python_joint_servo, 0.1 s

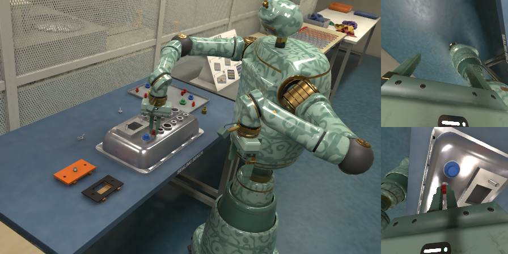R joints 96 7 -101 77 -116 95 -36, 491 10 115, 0 0 -100, 98 -21 0, 10. L joints 136 95 -120 136 139 -124 86, 294 383 211, 0 0 -100, 0 -100 0, 110. Torso joints 360. Base. Camera 729 1237 839, -26 -84 -48, -97 21 15
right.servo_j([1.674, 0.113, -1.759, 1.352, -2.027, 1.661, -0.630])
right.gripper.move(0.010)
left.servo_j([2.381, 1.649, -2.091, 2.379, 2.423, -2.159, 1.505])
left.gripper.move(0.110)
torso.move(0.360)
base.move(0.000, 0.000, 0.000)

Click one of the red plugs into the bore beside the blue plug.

right.servo_j([1.675, 0.112, -1.758, 1.348, -2.026, 1.663, -0.634])
right.gripper.move(0.022)
left.servo_j([2.381, 1.649, -2.092, 2.379, 2.421, -2.158, 1.504])
